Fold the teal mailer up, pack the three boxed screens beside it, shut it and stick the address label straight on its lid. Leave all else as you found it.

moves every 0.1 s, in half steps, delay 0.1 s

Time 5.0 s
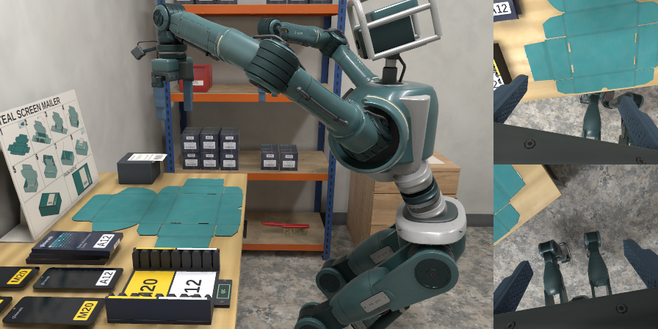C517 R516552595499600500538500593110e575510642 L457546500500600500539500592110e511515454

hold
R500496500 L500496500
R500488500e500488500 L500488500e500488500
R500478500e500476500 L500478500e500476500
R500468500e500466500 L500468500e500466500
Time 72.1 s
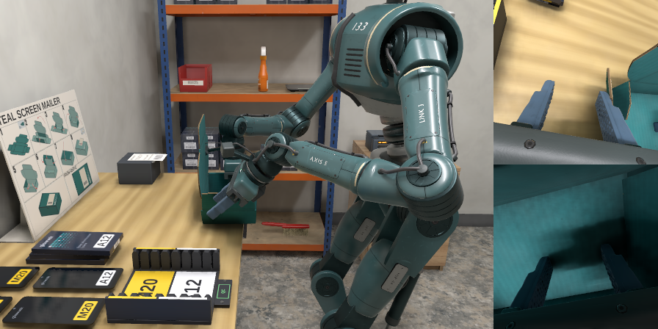C517 R489616533500600500498500600060e537571590 L479592472431568524516482597051e568558404

L495472561
L497478568
L497486568e462534549
L497494542e474518530
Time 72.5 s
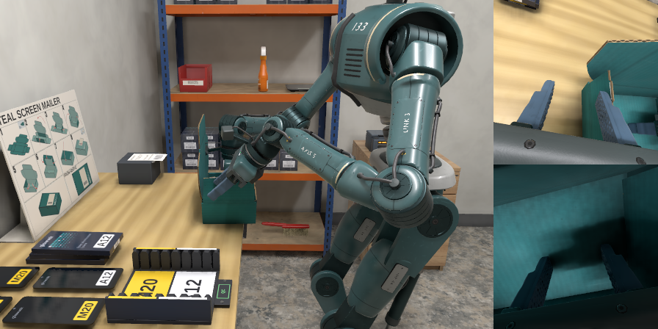C517 R489616533500600500498500600060e537571590 L478587484431568524516482597051e562564411

Le492506509
L497502501500502500500
hold
hold
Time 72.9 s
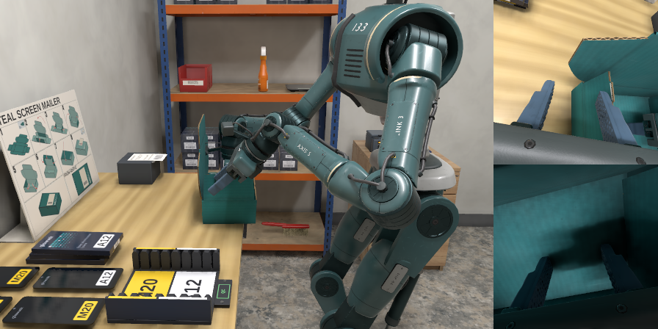C517 R489616533500600500498500600060e537571590 L478587488431568524517482597051e559566415

L498502499
hold
hold
L496504498
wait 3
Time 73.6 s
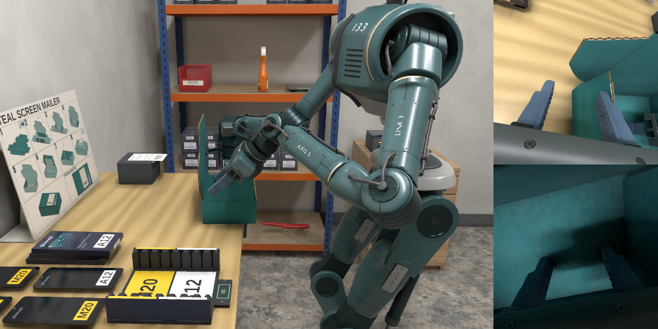C517 R489616533500600500498500600060e537571590 L478587488431568524517482597051e559566415

L499506523494494499500
L498510545489488500500
L499520554485486500500
L500528546483484499500
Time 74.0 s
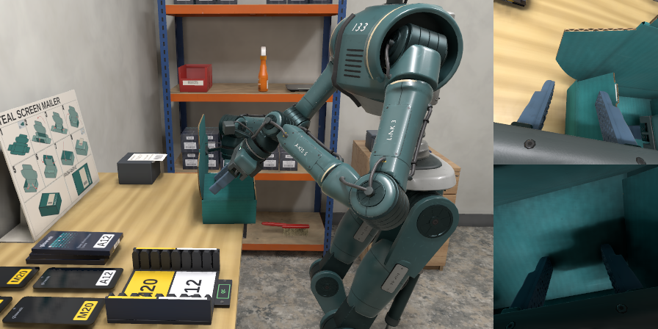C517 R489616533500600500498500600060e537571590 L478589495430569514510489599051e555572426

L503540538483482499500
L503546528485484500500
L503552514489490500500
L501558503496496498495
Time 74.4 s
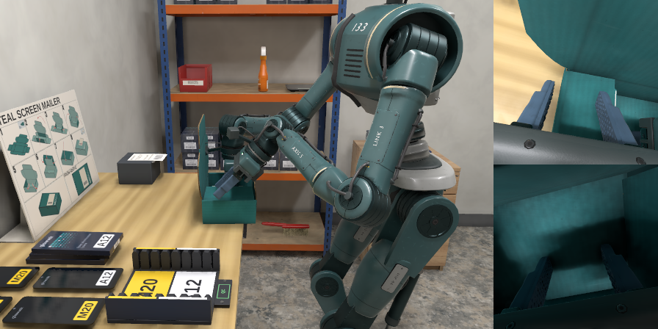C517 R489616533500600500498500600060e537571590 L479597501429570499499499600051e554577437

L499560497
L496556494499502497485e508500492
L490546489499500487500e492494494
L482532486501500478484
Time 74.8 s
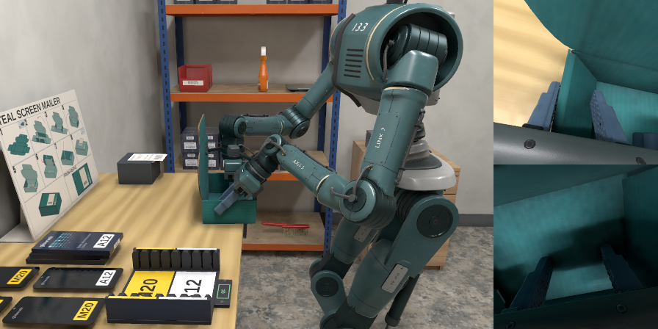C517 R489616533499600500498500600060e537571590 L478609500431573498498500600032e556578437

L483514488501500483500
L488504486499500493490
L491500485497500497490
L492498483496498498490
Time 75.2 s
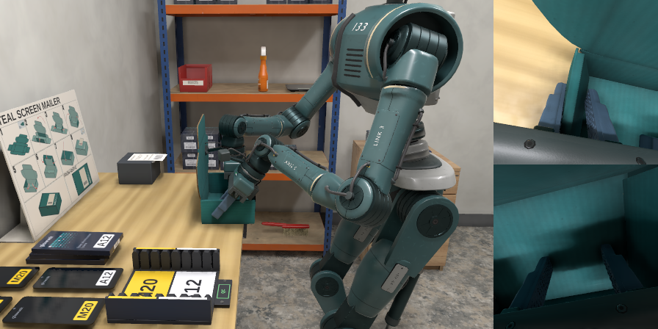C517 R488616533499600500498500600060e537571590 L477610498437578501499498600022e554577436

L493496486496498500490
R503520503 L491494490495498502490
L492496494496498500492
L493496497496498500493
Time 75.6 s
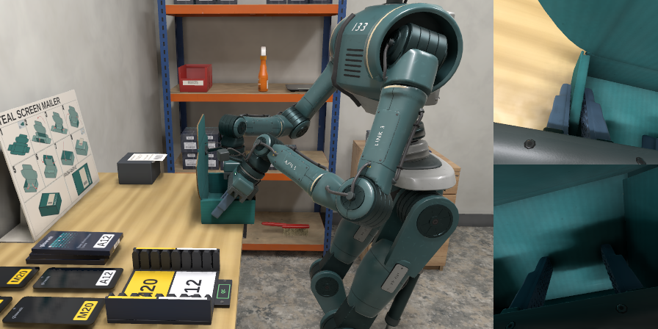C517 R488616533499600499499500600060e537571590 L477609497437578500499499600011e554577436

L492496499497498501495
L494496499497498501495
hold
hold
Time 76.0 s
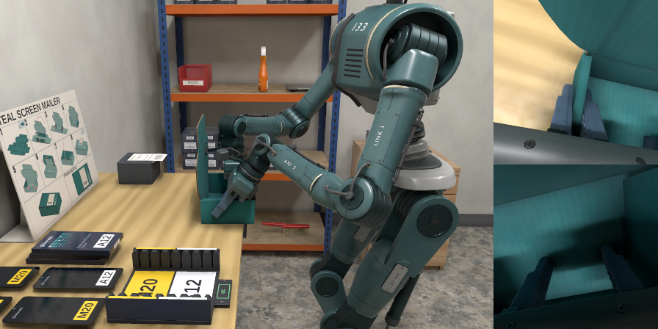C517 R488616533499600499499500600060e537571590 L477609497438578499499500600009e554577436

hold
L494504499499498502507
L496512500
L496522500
L498528499500500500507
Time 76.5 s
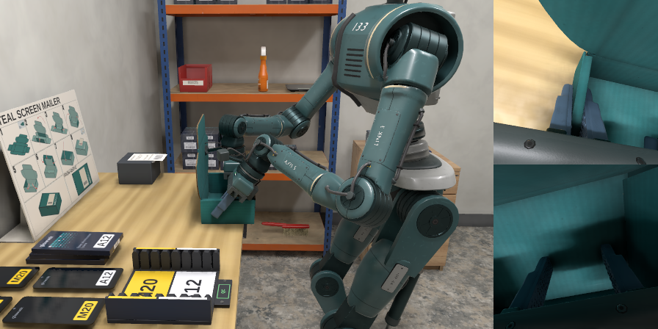C517 R488616533499600499499500600060e537571590 L477610497437577499498500600010e554577436

L500532500
L500530500498498499500
L501526498494498499500
L501522498489498500500
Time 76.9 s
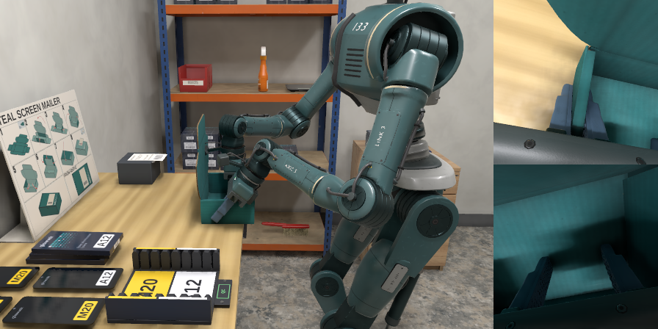C517 R488616533499600499498501600060e537571590 L477613497437578499499500600010e555577436

L501520498485498500500
L501520498483498499500
L501518498487498501507
L501518498491496500500
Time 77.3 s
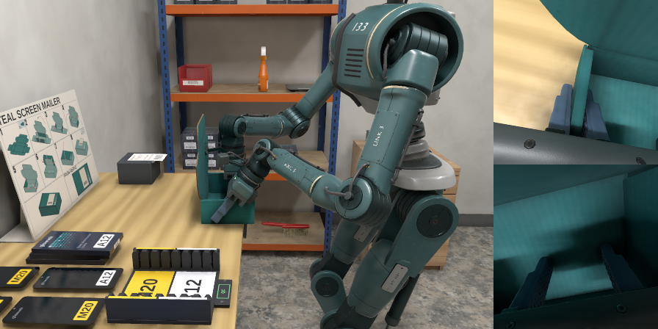C517 R488616533499600500498500600060e537571590 L477613496437577495500506600011e554577437

L501518498491496500507
hold
L501518498494496499500
hold
hold
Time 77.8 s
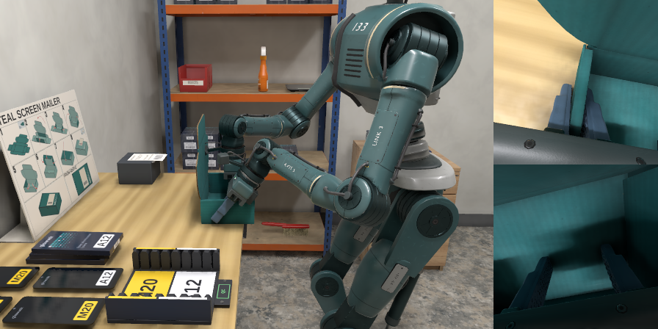C517 R488616533499600499498500600060e537571590 L477613496437577494500507600012e554577438

L500518500494496499510
L500518500494496499508
hold
hold
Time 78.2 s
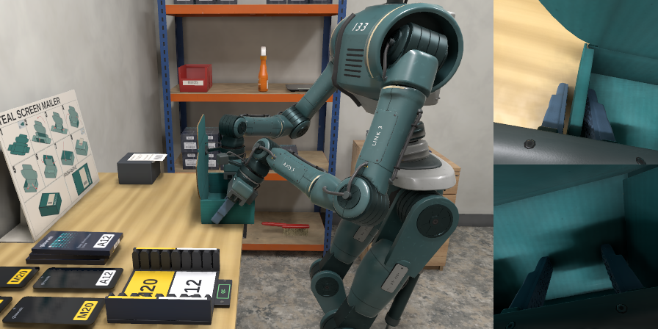C517 R488616533499600500498500600060e537571590 L477613496438578492499509600020e553577438

L500502504503498503508
L501474507514498504500
L508444508515498505508e503494484
L518424503e496492485
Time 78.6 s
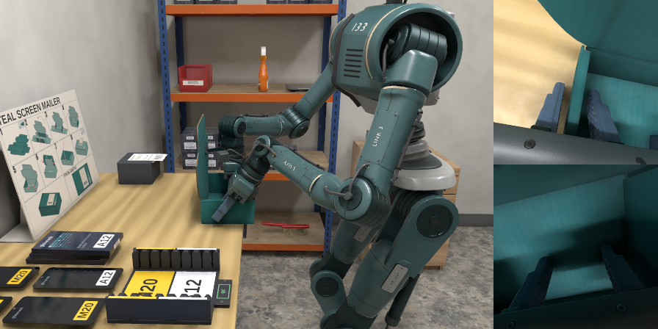C517 R488616533499600499498501600060e537571590 L478609497438578497499502600029e554577438

L521428496504500500497e494492484
L516442487509504495500
L506462476513508490497
L498480469518512484500
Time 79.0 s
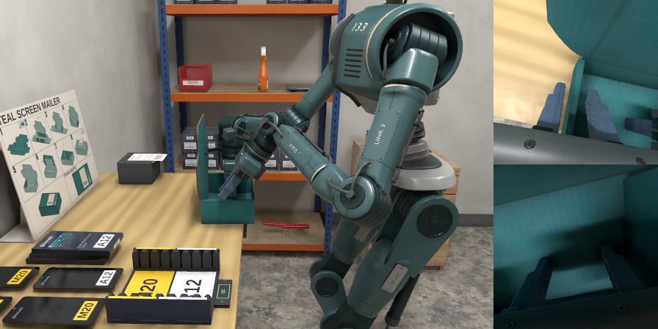C517 R488616533499600499498501600060e537571590 L482594495440580505501494600023e553574431

L494490465521514481497
L492490464523514482500
L491490466523514482497
L493490466521514481500
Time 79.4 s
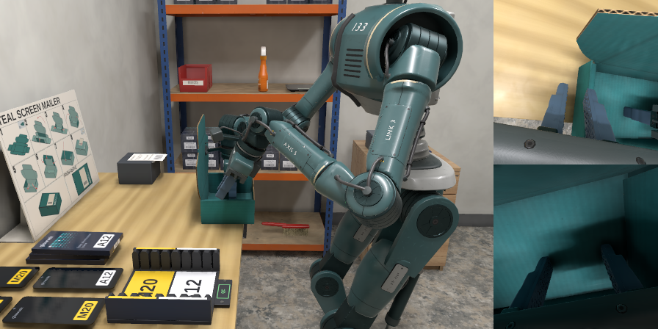C517 R488616533499600499498501600060e537571590 L481592487453585525510477597017e555569421

L494492473516510487497
L497496488509504495500
L499502497503500497497
hold
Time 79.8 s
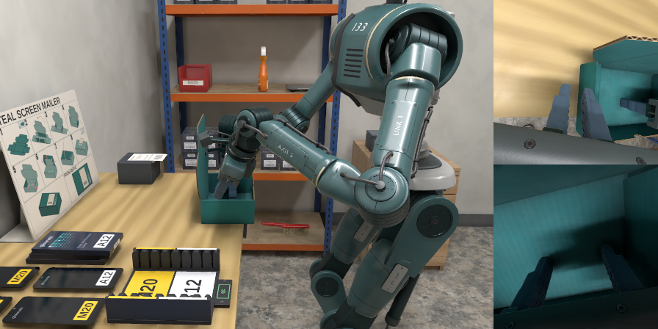C517 R488616533499600499498501600060e537571590 L480590483459585534513469594011e556566417

L498502499498500499500
hold
L497502501
L486504496506504496488
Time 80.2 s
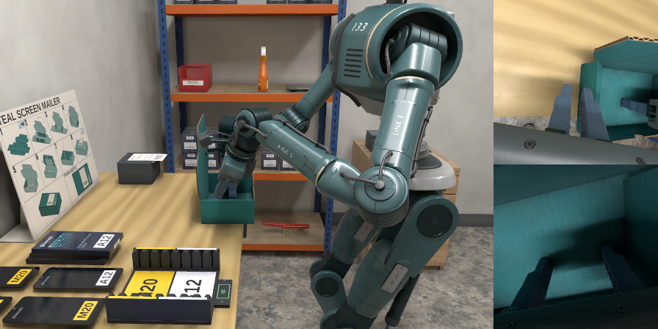C517 R488616533499600499498500600060e537571590 L480590483460585533513469594011e556566417

L468506484516508487500
L457506479521510481500
L458502486525508478500
L462500497524506475500
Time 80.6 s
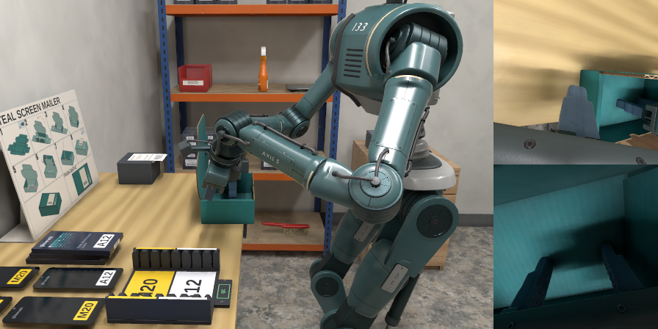C517 R488616533499600500498500600060e537571590 L474591480470584545514457589000e553564416

L465498500523504473500
L466498503523504473500
L466500503522504475500
L473500521521504476500
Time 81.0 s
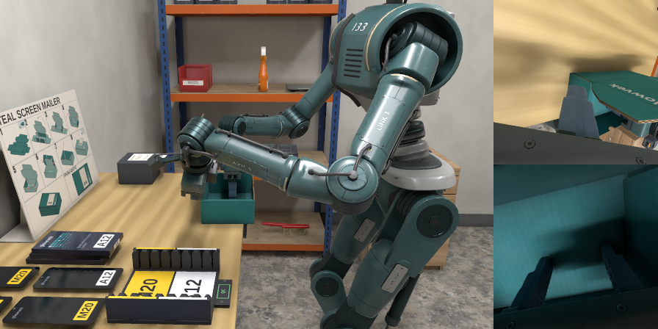C517 R488616533499600500498500600060e537571590 L466591480491577563506438578000e541562423

L486498553519502480500
L508500558515502491500
L535504530506500507500
L551504509501500522500
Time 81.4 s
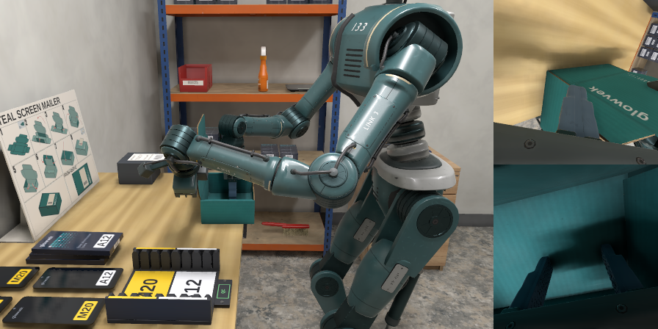C517 R488616533499600499498501600060e537571590 L467590489496571571503429571000e540565428

L552506511500500530500
L544504530500500535500
L530500546500500535500
L513496556501502533500
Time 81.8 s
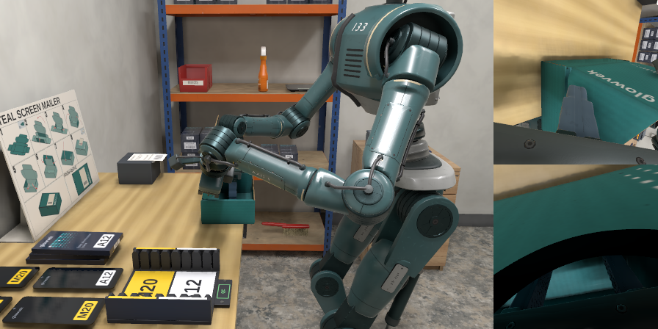C517 R488616533499600499498501600060e537571590 L476591493480569570518432571000e552569423

L496496559501502533500
L477496558502502525500
L458498556503502514500
L457502538
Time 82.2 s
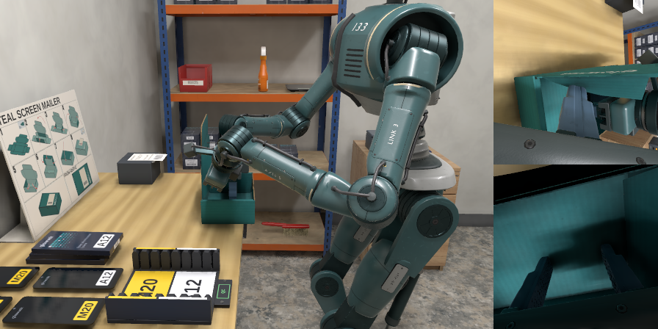C517 R488616533499600499498501600060e537571590 L472590505466563570533438571000e553573429

L476502516
L513502495494498498500
L557504474486494496500
L577506459477490492510
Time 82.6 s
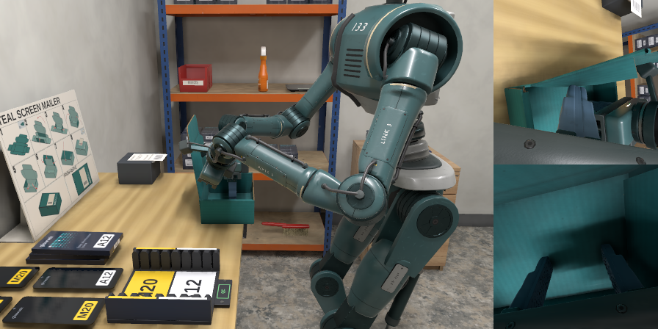C517 R488616533499600499498501600060e537571590 L475590505466566566530441575000e555573428

L567506455472486488509
L551504459470486485520
L542502459468486484500
L527502468475490487500
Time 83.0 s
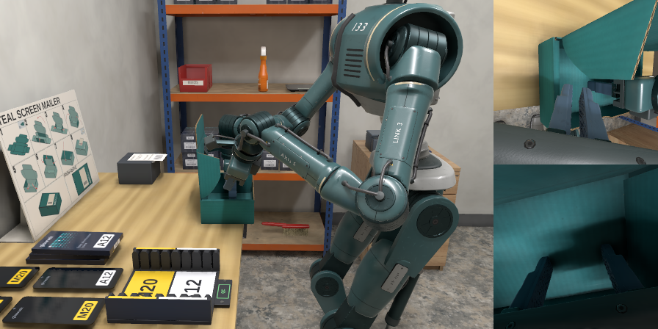C517 R488616533499600499498500600060e537571590 L488590496467582547517456588019e558571422

L512502483487496494500
hold
hold
hold
hold
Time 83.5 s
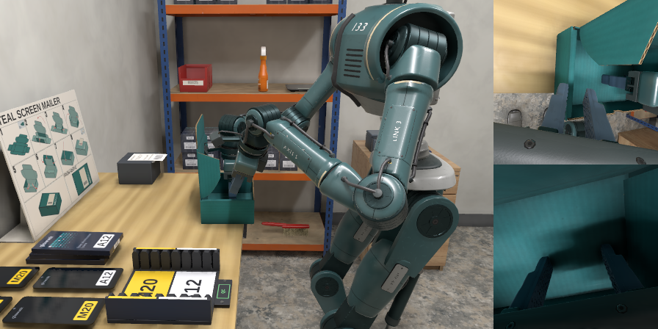C517 R488616533499600499498500600060e537571590 L490590494468585542514461591020e558571422

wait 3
L497500501
hold
L499502502
hold
hold
R507476503501500507500
R514432504500502515500
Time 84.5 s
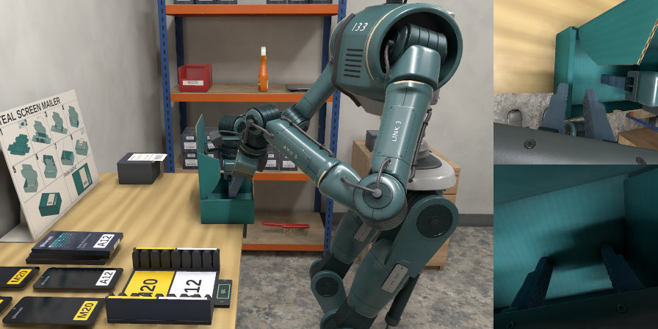C517 R489614533498600500498500600060e538571591 L490591494468585542514461591020e557571422

R510400502499502522500
R510402507498502519486e485480524 L501500503498500499507
R507434525491500516500e499484548 L502504516489496495500
R505472544482496512472e526496570 L502506531479492493513
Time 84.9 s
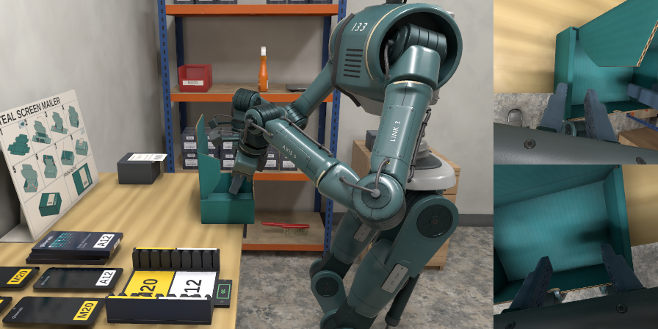C517 R491596534484599498499502600055e536569594 L490591495469586541514462591026e557571422

R505490554477494508500e547500577 L503506538475492493500
R503492554475494507477e554496578 L504506537472492494507
R499492552475496507500 L506506537472492494500
R493494556476496505486 L505508539473492493503
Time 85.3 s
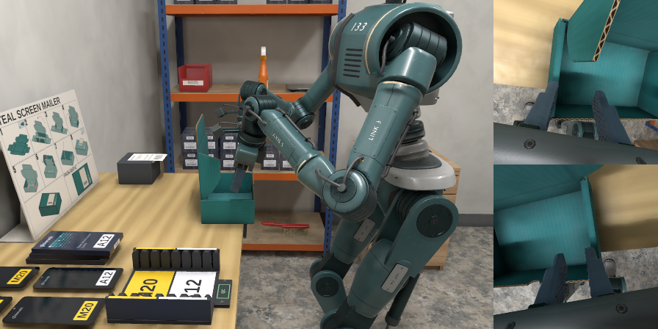C517 R491593547478595478495521598019e548568614 L491592504472594519505482598042e544572437

R474498561473494497500 L498508540477494488500
R453500564470494489490 L493510541481496483500
R441500566469494487500 L489512541485496480500e452480560
R440498563469494487500 L487516540487498479508e450470550
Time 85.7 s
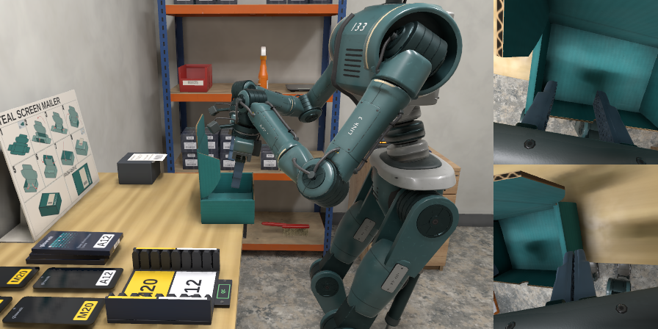C517 R483593561484589457492542590000e552564624 L490594513483599503500497600045e534570452

R439498541469496487500 L492530525493498482500e464474524
R435496513471498487500 L495544507497500486508e483486499
R434494497474498489500 L494552498500500489500e496496494
R440494492476498490500 L494552499501500492509
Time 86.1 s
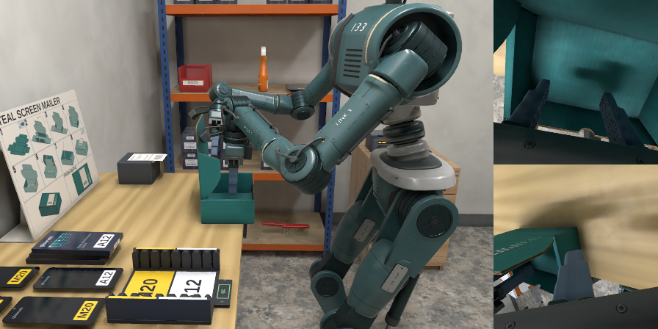C517 R469592566494578438495562578000e544562620 L488603516495600499499501600061e529566455

R466498463480498487500 L496552500501500492500
R491500435486500487500 L496550500501500492500
R503500449 L496546500
R501500483498500499500 L498538499
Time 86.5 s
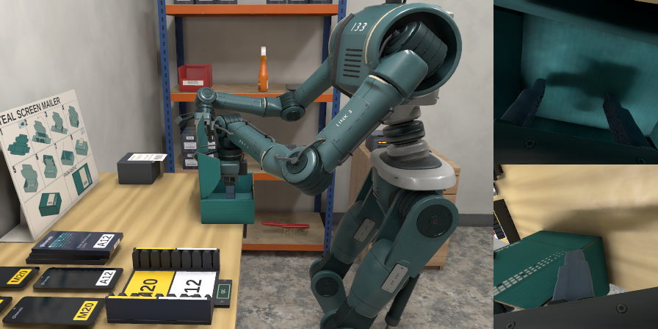C517 R464591557501571429499571571000e537562613 L487613516500600500499500600070e530567456

L502522501
hold
hold
R500502500
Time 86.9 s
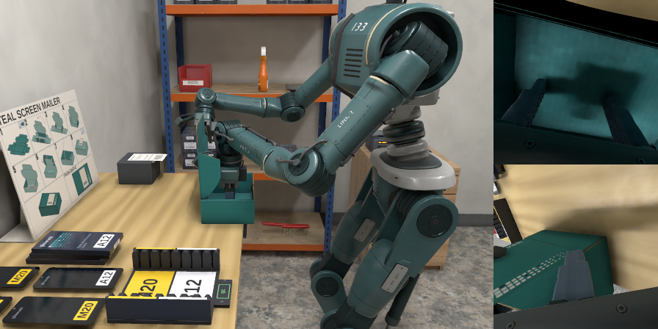C517 R465591556501571429499571571000e537562612 L486615516499600501499499600070e531568456

hold
L502514501
R504500502 L502518501
R523502501500500509500
R543504501500500520500
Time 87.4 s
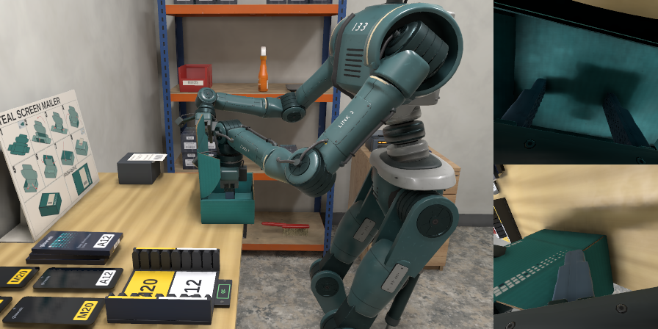C517 R466591556500571429498571571000e538562612 L486615516499600501499499600070e531568456

R551506492499500528500
R548504479499500532500
R538502462498498534500
R527496448498498534500
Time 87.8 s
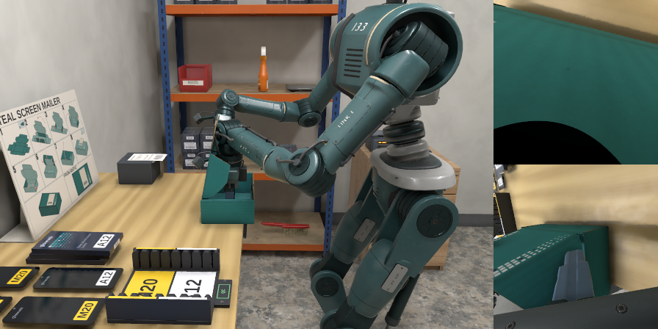C517 R476592554483569430484568571000e552568618 L487615516499600501500499600070e531568456

R508494442499498532500
R488494442498498530500
R466496444498498519500
R453502453499498508500
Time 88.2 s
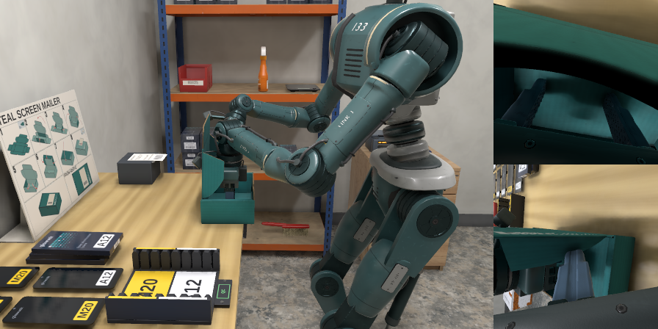C517 R475591542468563430467562571000e558573614 L486615516499600501500499600070e531568456

R464502473
R492500494500502500500
R537502516510506498500
R572506535518510493510
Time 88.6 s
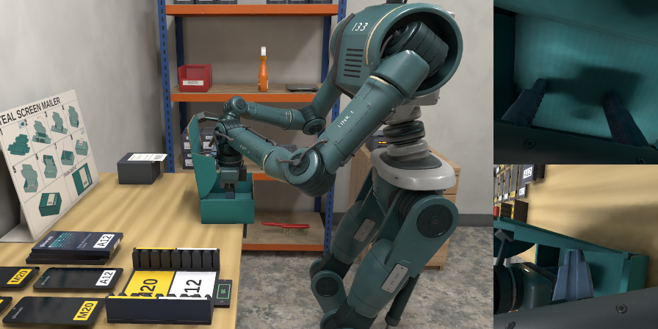C517 R472590539467563430467562571000e554573611 L486615517499600501499499600070e531568456

R573506543524512489509
R560504543530512487517
R545504541531512485500 L503518499
R535504539529512484500
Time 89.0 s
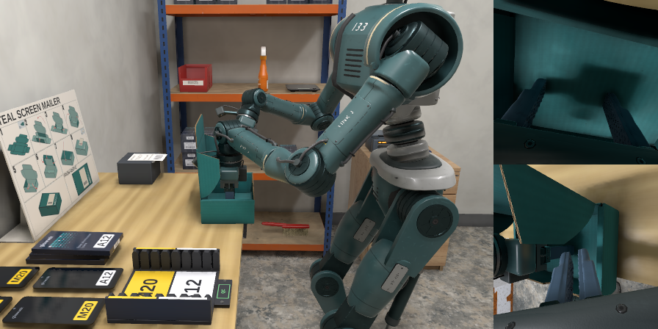C517 R488591549467580449480546586018e562571620 L486615517499600501499499600070e531568456

R518502525519508491500
hold
hold
hold
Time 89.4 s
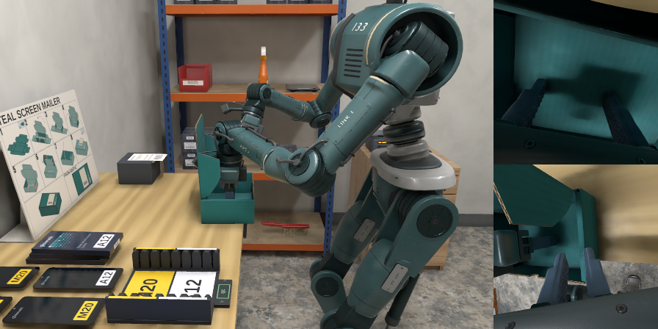C517 R491591552469585458485540591020e562570621 L486615517499600501499499600070e531568456

hold
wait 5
R501496527 L500500500499500508511
R507490555 L495486502498500519516
R512486568e536476542 L482482512498500525500
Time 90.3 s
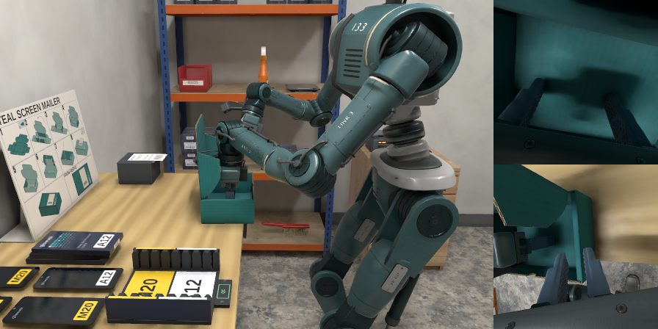C517 R491591556469585458485540591020e562569623 L486615517495600500500500600078e532569455

R512486564500498500503e533474538 L470488520498500530508
R507492553502494501500 L463494521500500530500
R501496544501488503507 L463496521502500531504
R497500532502484505500 L462496523502500531500
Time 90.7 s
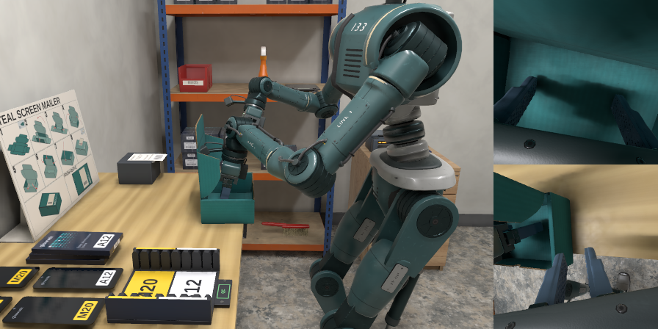C517 R493588570470585456480539590029e570562633 L479612521471596500499500600094e532569456

R496502524501480507505 L463496521501500529500
R495502522502476510500 L453498512498500519500
R495504522503476508506 L446500505
R493504521503478508500 L442500503500502500500
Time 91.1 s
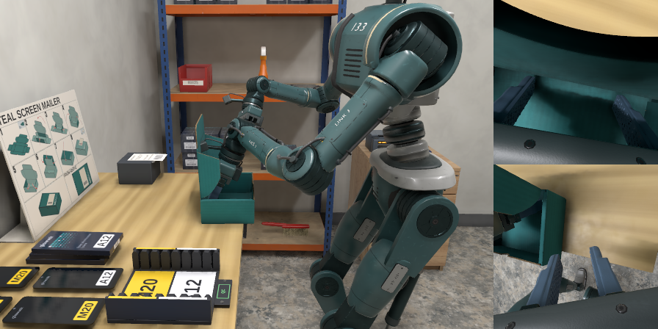C517 R492588574472584453465536586039e571559636 L470612524458591499499501600094e531568458

R493502521501478507505 L442500503e473476517
R495502522501478507500 L442500503502502501500
R495504522502478510506 L442500503502504501500
R493504521502476510500 L443500501
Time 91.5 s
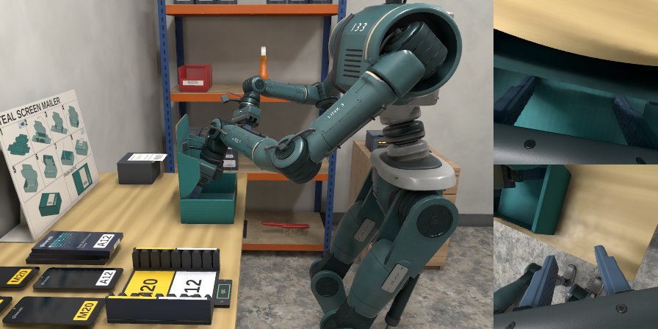C517 R490589579475583450447532579052e571556639 L456612525458591500501500600094e524562464

R495502522503476508505 L451498503500502500500
R495502522501478507500 L502486501499502493500
R495504522501478507506 L557468499500500485500
R496502520503478508500 L573450492501500487500
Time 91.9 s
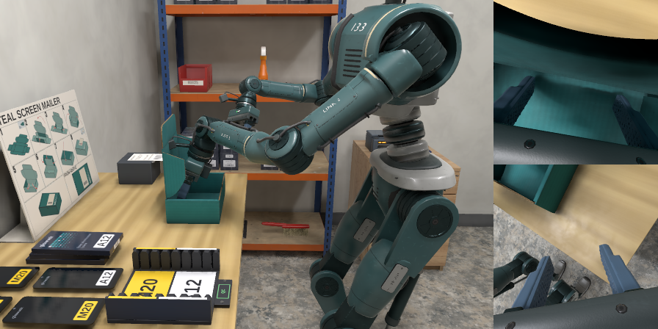C517 R489589583479582447434528570061e571554640 L454609525461592501503500600094e522559467

R494502519503478508505 L565440487499500493500
R493504521503478508500 L552434477e500498461
R495504522503476508506 L543436466e499494456
R495502522501476507500 L531454444
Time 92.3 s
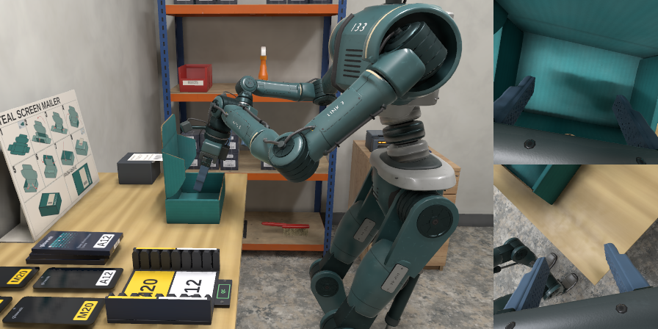C517 R488590588484582446420521556074e568553640 L467594520465594501503500600094e523561456

R493502521500478509505 L519472421
R495504522502478510500 L513482410
R495502522503478508506 L513482410
R493502521503478508500 L510476411500500500500
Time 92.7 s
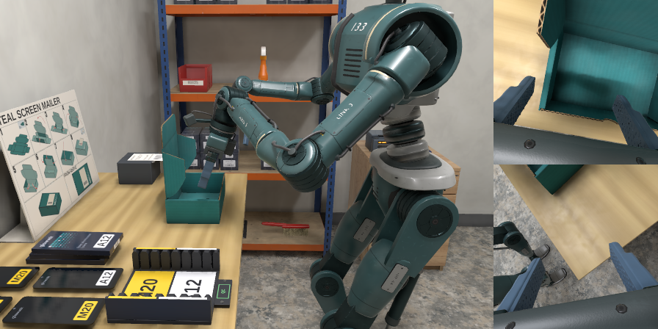C517 R487591593488582444410515541085e567552640 L471589502465594501503500600094e528561441

R493504521503478508505 L508474412
R496502520503478508500 L503468416500500504500
R496502520501478507500 L499464421e521476435
R496502514500486504500 L499476452498500504500e511480459
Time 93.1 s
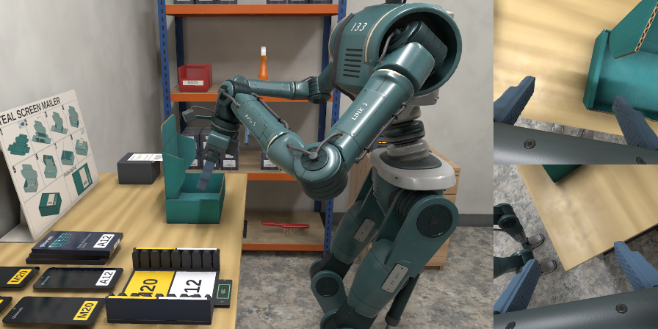C517 R486591598493582444404509526090e564551640 L472582484463593501503500600094e533557425

L498492484
hold
hold
hold
hold
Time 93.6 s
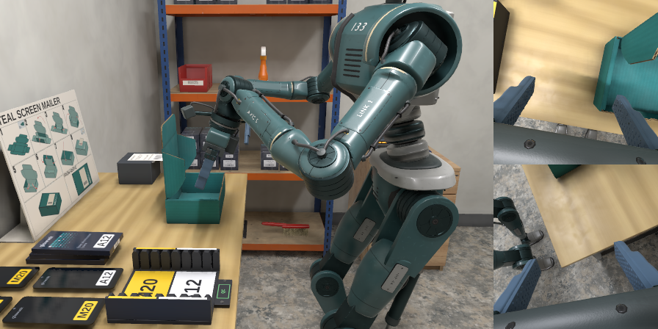C517 R485591598493582444403508524090e563551640 L472581482462593501503500600094e534556424

R502498501
L502500501
hold
hold
hold
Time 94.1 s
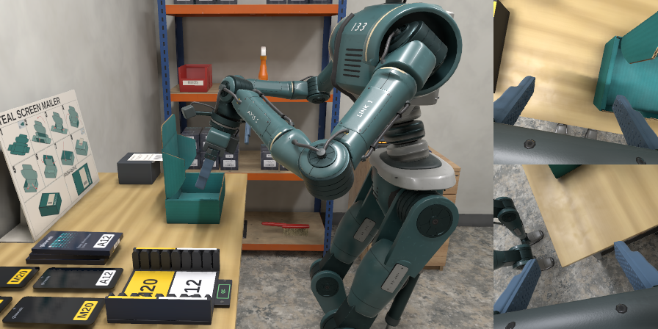C517 R486591598493582444403508524090e564551640 L472581482462593501503501600094e534556424

R500506500 L500506500
R500518500e500520500 L500518500e500518500
R500532500e500536500 L500532500e498534499
R500536500e502538501 L500534500e498538499
R500526500e502528501 L500526500e500528500
